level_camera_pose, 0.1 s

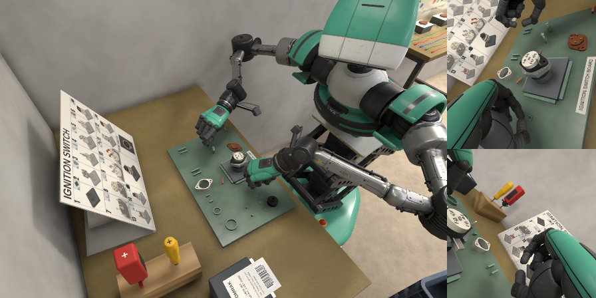R -58 654 612, -45 79 -41, -30 -57 -76, 2, tips 17 34 106, 18 60 108, 6 43 74, -9 40 66, -22 39 59. L 109 694 483, 0 100 0, 98 0 -21, 0, tips 17 -39 107, 19 -53 109, 6 -44 68, -10 -41 60, -21 -40 55. Base. Camera 745, 0 74 67, 100 0 0
R485664403455579459470443424002t500500500i500500500m500500500r500500500l500500500 L527673371500600500598500479000t500500500i500500500m500500500r500500500l500500500 B500500500

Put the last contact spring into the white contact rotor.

R485664403455579459470443424003m500500501 L522669376500600500593500462000t500496498i500503498m500500499
